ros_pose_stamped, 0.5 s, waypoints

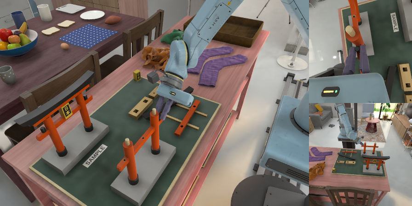R 492 329 184, 2 75 -66, 100 0 2, 11. Base. Camera 232 748 660, 41 -63 -66, -85 -52 -3
pose: {position: {x: 0.4917, y: 0.3285, z: 0.1842}, orientation: {x: -0.643, y: -0.647, z: -0.298, w: 0.282}}
gripper: {position: 0.0114}
base: {forward: 0.0000, left: 0.0000, turn_left: 0.000}

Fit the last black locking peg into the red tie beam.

pose: {position: {x: 0.4918, y: 0.3286, z: 0.1832}, orientation: {x: -0.646, y: -0.645, z: -0.299, w: 0.280}}
gripper: {position: 0.0245}
base: {forward: 0.0001, left: -0.0001, turn_left: 0.000}
